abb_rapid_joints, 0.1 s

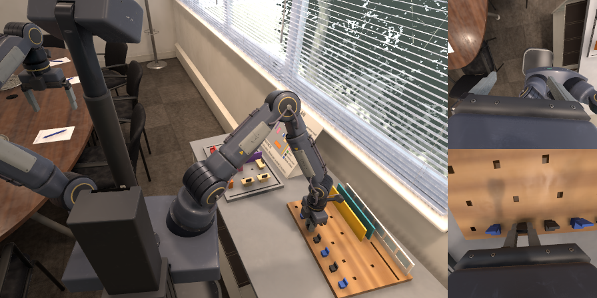R joints 55 38 -44 105 49 33 -45, 80 -594 40, 0 0 -100, -99 -15 0, 20. L joints -35 -13 -12 90 -22 110 17, 277 270 513, 0 0 -100, 0 -100 0, 110. Torso joints 544. Base. Camera -568 -225 958, 79 -5 -62, -8 -100 -2
T_ROB_R: MoveAbsJ [54.9,38.5,-44.1,104.6,49.2,33.5,-45.2], vmax, fine, tool0;
T_ROB_R: g_MoveTo 19.5;
T_ROB_L: MoveAbsJ [-34.6,-13.3,-11.6,89.6,-22.5,110.3,16.9], vmax, fine, tool0;
T_ROB_L: g_MoveTo 110.0;
Set_torso [543.6];
Set_base [0.0,0.0,0.0];

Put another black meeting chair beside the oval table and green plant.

T_ROB_R: MoveAbsJ [52.4,36.1,-46.6,105.3,46.6,35.2,-42.9], vmax, fine, tool0;
T_ROB_R: g_MoveTo 0.0;
